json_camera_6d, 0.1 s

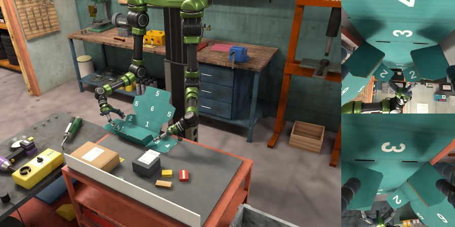R -359 49 2031, 71 68 19, 29 -53 80, 94, tips 0 -56 146, 12 55 147, -12 55 147. L -50 133 1836, -59 32 74, -62 41 -67, 123, tips 0 70 145, 12 -70 147, -12 -70 147. Base. Camera 1968, -4 -86 -52
{"right": {"position": [-0.359, 0.049, 2.031], "rotation": [-0.644, 0.506, 0.573, 0.294, -0.528, 0.797], "gripper": 0.094, "thumb": [0.000, -0.056, 0.146], "index": [0.012, 0.055, 0.147], "middle": [-0.012, 0.055, 0.147]}, "left": {"position": [-0.050, 0.133, 1.836], "rotation": [0.516, 0.855, 0.044, -0.622, 0.410, -0.667], "gripper": 0.123, "thumb": [0.000, 0.070, 0.145], "index": [0.012, -0.070, 0.147], "middle": [-0.012, -0.070, 0.147]}, "base": [0.000, 0.000, 0.000]}

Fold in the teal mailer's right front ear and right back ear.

{"right": {"position": [-0.355, 0.057, 2.032], "rotation": [-0.608, 0.499, 0.617, 0.342, -0.537, 0.771], "gripper": 0.092, "thumb": [0.000, -0.054, 0.146], "index": [0.012, 0.053, 0.147], "middle": [-0.012, 0.053, 0.147]}, "left": {"position": [-0.053, 0.136, 1.841], "rotation": [0.517, 0.855, 0.044, -0.622, 0.410, -0.667], "gripper": 0.122, "thumb": [0.000, 0.069, 0.145], "index": [0.012, -0.069, 0.147], "middle": [-0.012, -0.069, 0.147]}, "base": [0.000, 0.000, 0.000]}
